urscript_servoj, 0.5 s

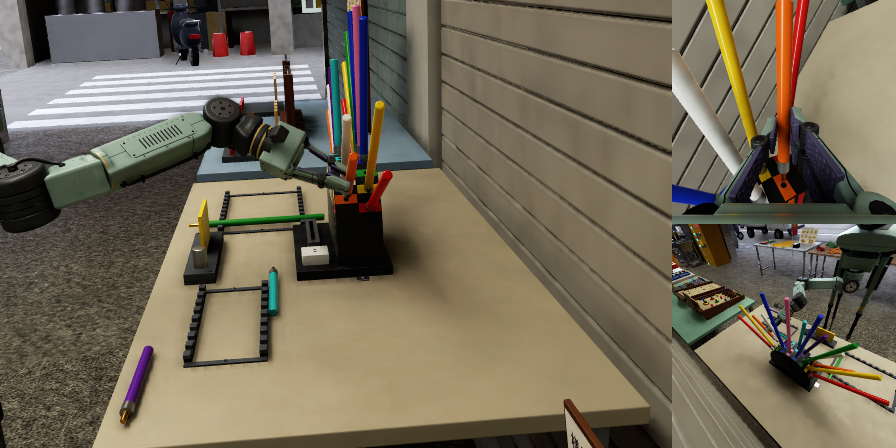R joints 65 89 -79 100 -144 63 114, 931 -211 1007, 86 -29 -41, -50 -48 -72, 15. Torso joints 618. Base. Camera 807 -1559 1351, 7 95 -30, 99 -9 -4
servoj([1.1369, 1.5572, -1.3771, 1.7438, -2.5166, 1.1009, 1.9974])
rq_move(224)
set_torso([0.618])
set_base([0.000, 0.000, 0.0000])

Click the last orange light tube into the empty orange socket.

servoj([1.1219, 1.5477, -1.3846, 1.7570, -2.5371, 1.1189, 2.0163])
rq_move(255)
set_base([0.000, 0.000, -0.0004])
